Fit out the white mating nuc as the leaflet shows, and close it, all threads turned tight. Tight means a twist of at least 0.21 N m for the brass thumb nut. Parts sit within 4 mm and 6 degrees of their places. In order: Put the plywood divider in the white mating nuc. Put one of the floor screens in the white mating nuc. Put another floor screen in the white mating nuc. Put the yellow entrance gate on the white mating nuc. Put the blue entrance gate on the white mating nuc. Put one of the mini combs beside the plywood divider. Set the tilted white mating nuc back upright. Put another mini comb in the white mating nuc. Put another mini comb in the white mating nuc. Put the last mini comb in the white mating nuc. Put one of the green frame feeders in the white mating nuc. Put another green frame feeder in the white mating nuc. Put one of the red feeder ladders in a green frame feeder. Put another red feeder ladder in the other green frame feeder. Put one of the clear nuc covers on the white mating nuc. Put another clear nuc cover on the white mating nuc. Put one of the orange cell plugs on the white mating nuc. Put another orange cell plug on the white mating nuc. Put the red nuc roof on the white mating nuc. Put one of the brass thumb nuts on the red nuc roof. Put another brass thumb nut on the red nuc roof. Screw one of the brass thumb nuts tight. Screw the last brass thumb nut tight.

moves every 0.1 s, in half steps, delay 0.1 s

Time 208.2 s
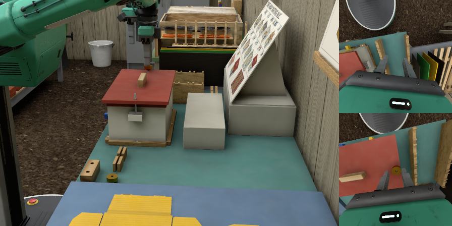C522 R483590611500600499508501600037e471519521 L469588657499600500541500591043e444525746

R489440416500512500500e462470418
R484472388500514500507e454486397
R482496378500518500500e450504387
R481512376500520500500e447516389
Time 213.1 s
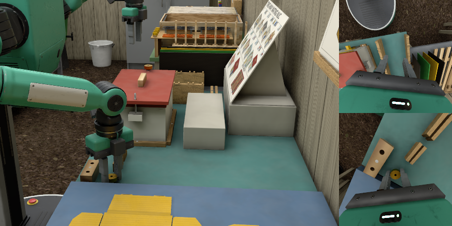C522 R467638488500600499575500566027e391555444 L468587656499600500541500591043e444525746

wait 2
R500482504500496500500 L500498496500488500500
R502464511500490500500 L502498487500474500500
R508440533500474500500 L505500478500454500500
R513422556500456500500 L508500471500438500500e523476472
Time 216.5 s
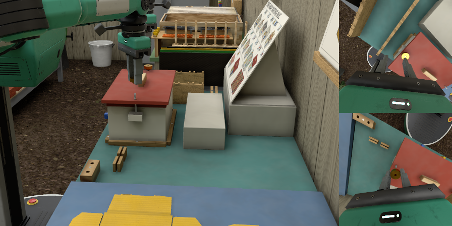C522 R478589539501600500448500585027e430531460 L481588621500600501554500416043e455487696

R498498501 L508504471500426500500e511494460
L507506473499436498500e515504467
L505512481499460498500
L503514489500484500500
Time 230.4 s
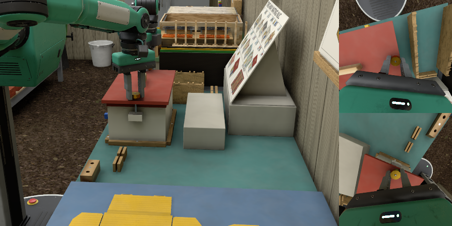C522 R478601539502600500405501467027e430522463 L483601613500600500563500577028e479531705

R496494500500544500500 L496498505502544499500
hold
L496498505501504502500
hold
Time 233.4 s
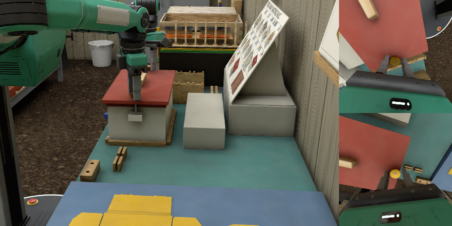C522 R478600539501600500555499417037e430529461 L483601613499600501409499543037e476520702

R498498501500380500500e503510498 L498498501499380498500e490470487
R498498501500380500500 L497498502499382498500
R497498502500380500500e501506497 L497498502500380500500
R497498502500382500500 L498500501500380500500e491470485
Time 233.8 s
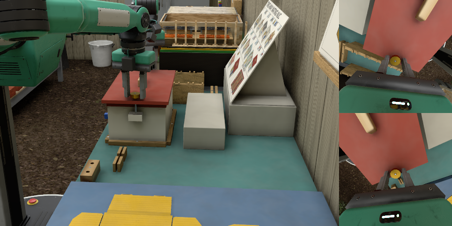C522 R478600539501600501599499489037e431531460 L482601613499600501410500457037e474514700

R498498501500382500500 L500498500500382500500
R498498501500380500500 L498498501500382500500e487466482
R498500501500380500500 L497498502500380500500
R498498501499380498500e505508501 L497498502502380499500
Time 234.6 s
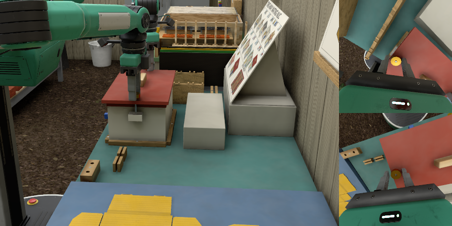C522 R478600539500600500494500600037e431535459 L483602613500600500557500418037e467497691

R498498501499394498479 L498498501500396500483
R498498501500438500500 L498498501500440500500
R499498503
L496498505500498500500
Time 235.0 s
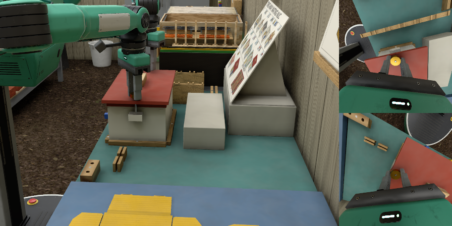C522 R478600539500600500447500585028e431537459 L483601613500600500589500455028e464492686

R499498503500516500500 L496498505500514500500
R499498503500558500500e502490503 L496498505501558502500
R499498503500600500500 L496498505501600502500
R498498501500618500500e499488503 L498498504500618500500
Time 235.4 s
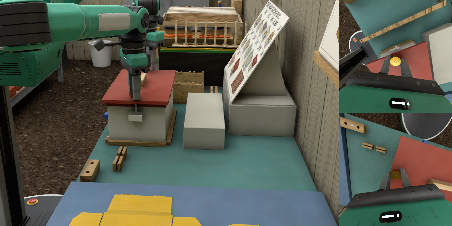C522 R478600539500600500482500598028e431535459 L483601613500600500567500426028e466496690

R498498501500622500500 L498498504500622500500
R500498500500622500500 L498498504500622500500e521544527
R499496498500622500500e499490503 L498498504500622500500
R499496498500622500500 L498498504500622500500
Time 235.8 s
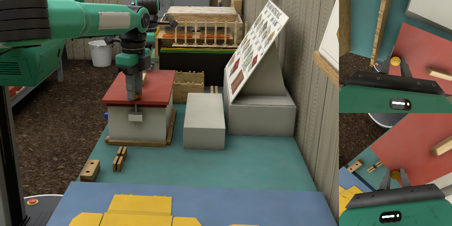C522 R478600539500600501564499577028e431533460 L483601613500600500486500401028e470505696

R499496498500622500500e499488503 L498498504500622500500
R498496497500622500500 L498498504500622500500
R498496497498622501500e499488503 L498498504500620500500e514538515
R496496498498622501500 L498498504500620500500
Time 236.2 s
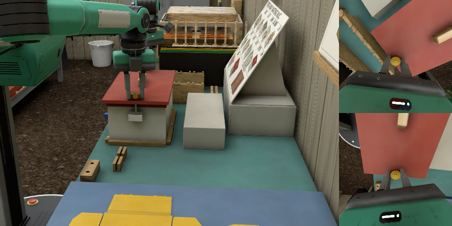C522 R478600539501600501600499501028e431531460 L483601613500600500415500447028e474513700

R496496498498622501500e500486504 L497498502500622500500
R496496498498622501500 L497498502500622500500
R496496498500622500500e500486504 L497498502500620500500e510530508
R496496498500622500500 L497498502500620500500
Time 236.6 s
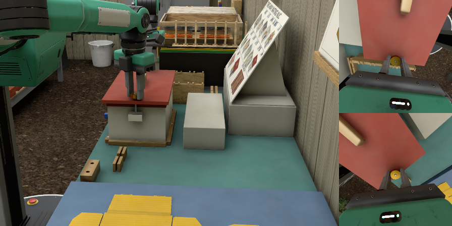C522 R478600539502600501565500424027e430529461 L483601613500600500405500531028e476519702

R495496499500622500500e501486506 L495498503500620500500
R495496499499622503500 L495498503501620502500
R495496499501622502500e501486506 L495498503501620502500e508526505
R495496499501622502500 L495498503500622500500
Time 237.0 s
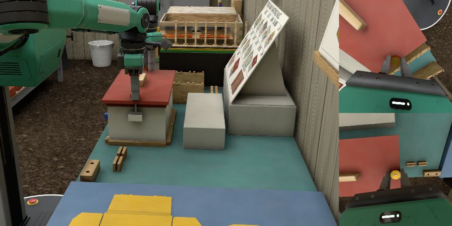C522 R478600539502600500483501401027e430526462 L483601613500600501463499593028e477525703

R495496499500622500500e501484506 L495498503500622500500e507524503
R496496500500622500500 L495498503501620502500
R496496500500622500500e502484508 L496498505501620502500
R496496500500622500500 L496498505500620500500
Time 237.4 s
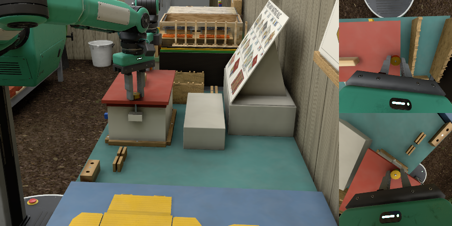C522 R478600539501600500414501450027e430523463 L483601613500600501548500588028e479530704

R496496500501606502500e502484508 L496498505500606500500e502520503
R496496500500562500500 L496498505500562500500
R496496500500522500500
hold
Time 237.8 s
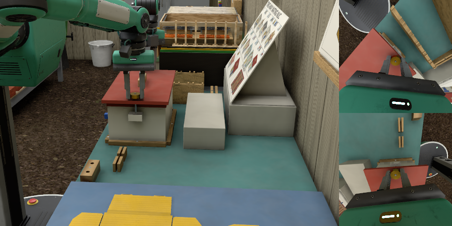C522 R478601539501600500400501497027e430521463 L483601613500600500584500555028e479532705

L496498505503500501500
hold
hold
L497498502500500500500
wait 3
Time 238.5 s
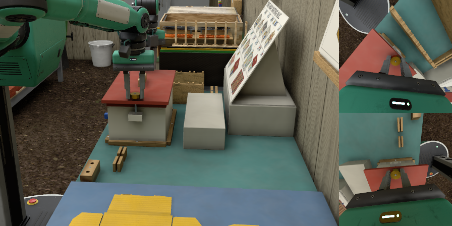C522 R478601539501600500400501497027e430521463 L483601613500600501584500555028e479532705

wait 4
R497496502498500501510 L498498501500500500510
L498498501500500500509
hold
hold
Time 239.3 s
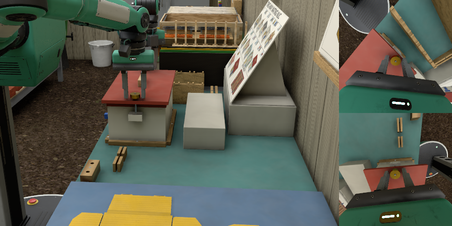C522 R478600539501600500400501497037e430521464 L483601613500600501584500555037e479532705

R498498501500496500500 L498500501500496500500
R498498501500462500500 L498498504500460500500
R498498501500416500500 L496498505500416500500
R498498501500388500500e502514496 L496498505500388500500e496480498
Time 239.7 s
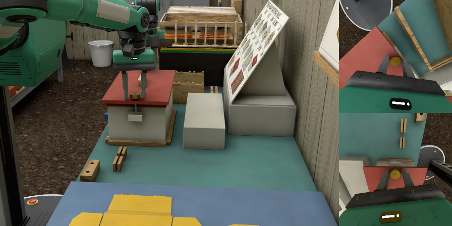C522 R478600539501600500405500468037e430523463 L483601613500600501564499577037e479531705

R498498501499382498500 L497498502500382500500
R498498501499380498500 L498498501502380499500
R497498502500380500500e502514496 L498498501500380500500e496478493
R498498501500380500500 L498498501499380498500
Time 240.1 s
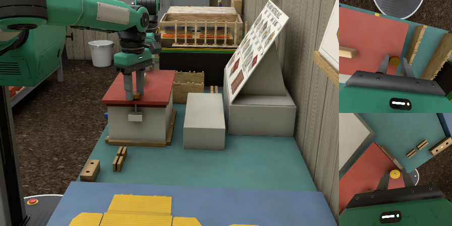C522 R478600539501600500463500407037e430526462 L483602613499600501482499598037e478527704

R499498503500380500500e502512496 L498498501499382498500
R497500502500380500500 L498498501500382500500e495478491
R498498501500380500500 L498498501500380500500
R498498501500382500500e503512498 L498498501500380500500e494474490
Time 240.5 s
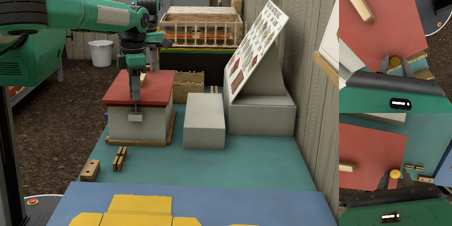C522 R478600539501600500548500412037e430528461 L483601613499600501413499550037e476521702

R498498501500382500500 L498498501500380500500
R499498503501380497500e502508499 L498498501499380498500
R498498501499380498500 L497498502501382497500e490470487
R497498502500382500500 L497498502500382500500
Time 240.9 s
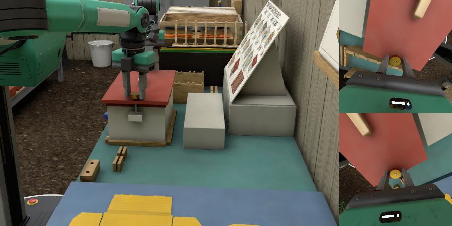C522 R478600539501600500598499480037e430530460 L483601613500600501406500466037e474515700

R497498502500380500500 L498498501500380500500e489468486
R498498501500380500500 L501498502500380500500
R498498501500380500500e505508501 L498498501500382500500
R497498502500380500500 L497498502500382500500
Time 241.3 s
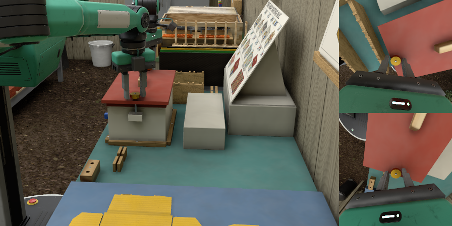C522 R478600539500600501578499562037e431533460 L483601613499600500466500406037e472508698

R498498504499380498500 L497498502502380499500e484460474
R498498501499380498500 L498498501502380499500
R498498501500382500500e505506501 L498498501500382500500
R498498501500382500500 L498498501499380498500
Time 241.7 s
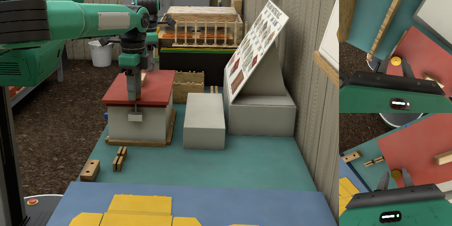C522 R478600539500600500503500600037e431535459 L483601613500600501550501413037e468500693

R499498503499384498480 L498498501499384498482e477456462
R498500501499420498500 L498498501500420500500
R498498501500466500500 L498498501500466500500
hold
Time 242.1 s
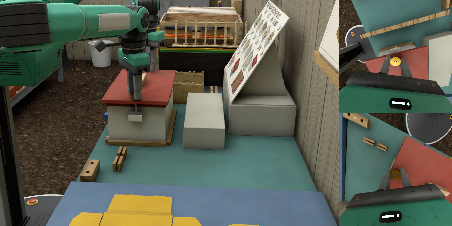C522 R478600539501600500447500585028e431536459 L483601613500600500589500455028e464493687

R498498501500504500500 L496498505500504500500
R498498501500540500500e503494505 L496498505500540500500
R498498501500586500500 L495498503501586502500
R498498501500614500500e500488504 L495498503501614502500
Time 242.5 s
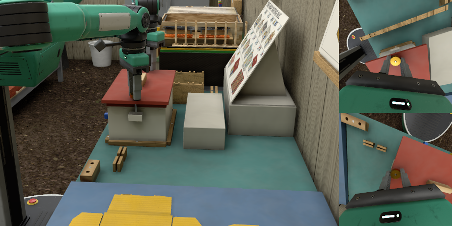C522 R478600539501600500474500597028e431536459 L483601613500600500573500432028e466496690

R498498501500620500500 L497498502500622500500
R498498501500620500500 L495498503500622500500
R497498499500622500500e502492503 L495498503500622500500e520544525
R497498499501622502500 L495498503501622502500
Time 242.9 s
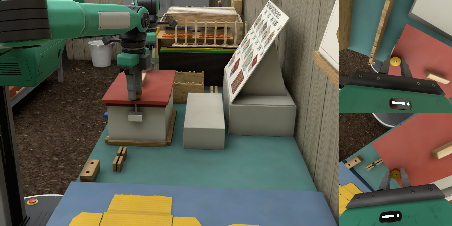C522 R478600539501600500557499582028e431534460 L483601613501600500495500400028e471505696

R497498499501622502500e500488504 L495498503501622502500e519540519
R497498499500622500500 L496498505501622502500
R497498499498622501500 L496498505501622502500
R496498498498622501500e500488504 L496498505501622502500e514538515
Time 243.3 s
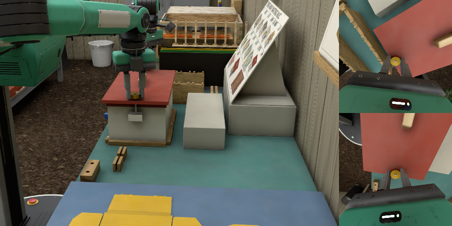C522 R478600539501600501600499510028e431532460 L483601613500600501420500440028e474513700

R496498498498622501500 L498498504500622500500
R496498498498622501500e500486504 L497498502500622500500e512534512
R496498498501622502500 L497498502501622502500
R495498499501622502500e500486504 L497498502501622502500e510530508
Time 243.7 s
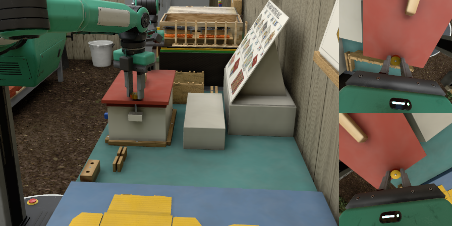C522 R478600539502600501571499430028e430529461 L483601613500600501402500522028e476520702

R495498499501622502500 L497498502501622502500
R495498499499622503500 L495498503501622502500
R495498499499622503500e502486508 L494498501499622503500e509526506
R495498499501620502500 L495498503501622502500
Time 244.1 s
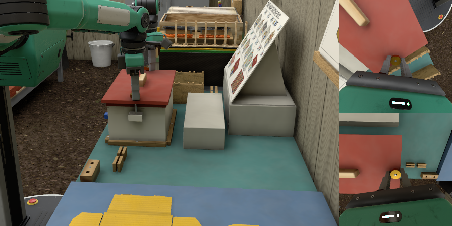C522 R478600539501600500492500400028e430526461 L483602613500600501454500589028e477525703

R495498499500620500500 L495498503501622502500
R495498499500622500500e502484508 L495498503501622502500e508528505
R496496500500622500500 L493498504501622502500
R496496500500622500500e502482508 L493498504501624502500
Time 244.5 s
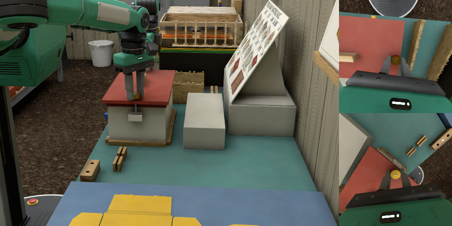C522 R478600539502600500418501442028e430523462 L483602613500600500539500592028e479530704

R496496500501618502500 L494498506501620502500
R496496500501582502500 L494498506501582502500
R496496500500536500500 L494498506503536501500
hold
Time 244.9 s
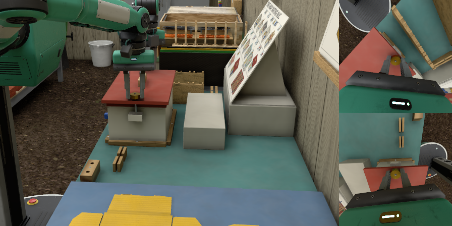C522 R478600539501600500400501496028e430522463 L483602613500600500583500556028e479533705

hold
R497498502 L497498502500500500500
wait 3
R498498501 L498498501
hold
hold
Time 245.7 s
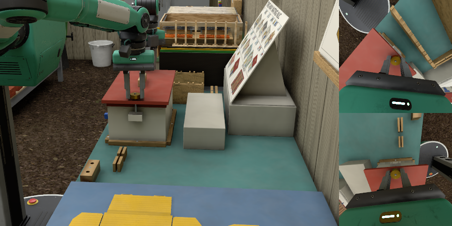C522 R478600539501600500400501497028e430522463 L483602613500600501583500555028e479533705

hold
hold
R497498502500500500510 L497498502500500500510
R497498502500500500509
R498498501
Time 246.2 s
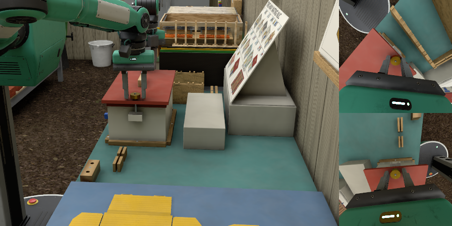C522 R478600539501600500400501497037e430522463 L483602613500600501583500555038e479534705

hold
R498498501500480500500 L499498503500480500500
R497496502500434500500 L498498504500434500500
R497496502499396498500e503512498 L496498505502398499500e496482498
